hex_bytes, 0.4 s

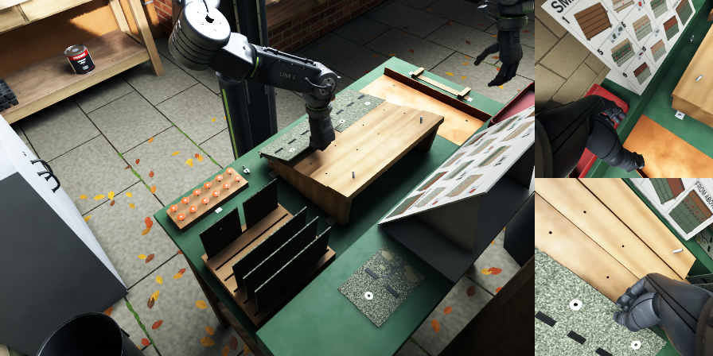R 79 688 710, -34 85 40, 49 52 -70, 0, tips 13 32 104, 20 44 106, 6 45 106, -8 36 47, -18 35 43. L 543 589 834, -22 94 26, -32 -32 89, 60, tips 12 -3 105, 18 -75 105, 3 -76 105, -10 -76 102, -23 -76 91. Base. Camera 1625, -6 76 65, 100 8 0

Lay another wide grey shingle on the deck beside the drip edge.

80986083B800800800FFA7E47A482581887482D8038368158028087F47FA8007FB800800800800800800417800800800800800800800800800800800800800800800800800800
